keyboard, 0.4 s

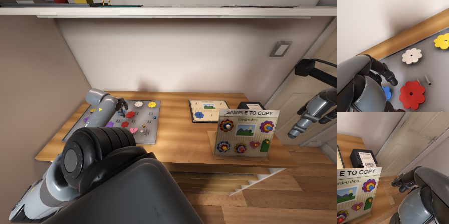R 360 234 197, 0 100 0, 81 0 59, 96, tips 17 -13 122, 29 106 123, 6 107 125, -18 107 121. L -273 486 496, 15 99 2, 16 0 -99, 28, tips 17 -16 123, 26 -76 125, 6 -44 75, -13 -40 66. Base. Head 54 44. Camera 534, 0 70 71, 100 0 0

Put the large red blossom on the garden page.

L> d3 f3 w2
